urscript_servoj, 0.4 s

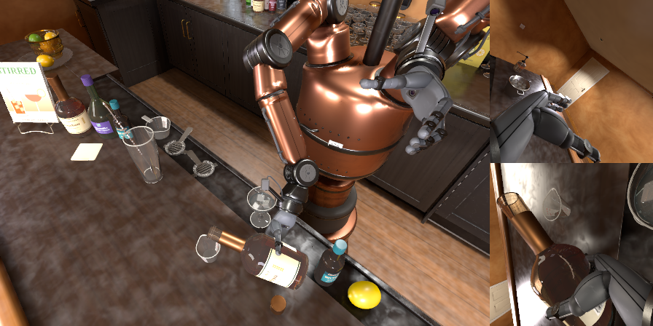R joints -5 92 23 76 20 -43 97, 616 152 91, 82 57 0, 19 -28 -94, 81, tips 12 -4 104, 16 95 100, 3 92 105, -12 92 101. L joints -2 9 0 139 23 -64 68, 518 235 500, 95 -31 5, -31 -94 16, 81, tips 13 10 103, 18 -89 104, 3 -89 105, -11 -90 102. Torso joints 431. Camera 854 306 708, -48 -48 -73, -70 71 0
servoj([-0.0901, 1.6069, 0.4091, 1.3309, 0.3523, -0.7519, 1.6989]) # right
rq_move(0) # right
set_thumb([0.012, -0.004, 0.104]) # right
set_index([0.016, 0.095, 0.100]) # right
set_middle([0.003, 0.092, 0.105]) # right
set_ring([-0.012, 0.092, 0.101]) # right
servoj([-0.0333, 0.1655, 0.0036, 2.4204, 0.4024, -1.1096, 1.1914]) # left
rq_move(0) # left
set_thumb([0.013, 0.010, 0.103]) # left
set_index([0.018, -0.089, 0.104]) # left
set_middle([0.003, -0.089, 0.105]) # left
set_ring([-0.011, -0.090, 0.102]) # left
set_torso([0.431])

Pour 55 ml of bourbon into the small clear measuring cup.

servoj([-0.0529, 1.6055, 0.4418, 1.3414, 0.3234, -0.7003, 1.7354]) # right
rq_move(33) # right
set_thumb([0.014, 0.038, 0.103]) # right
set_index([0.016, 0.068, 0.107]) # right
set_middle([0.004, 0.071, 0.105]) # right
set_ring([-0.011, 0.086, 0.103]) # right
servoj([-0.0341, 0.1630, 0.0041, 2.4242, 0.4031, -1.1119, 1.1915]) # left
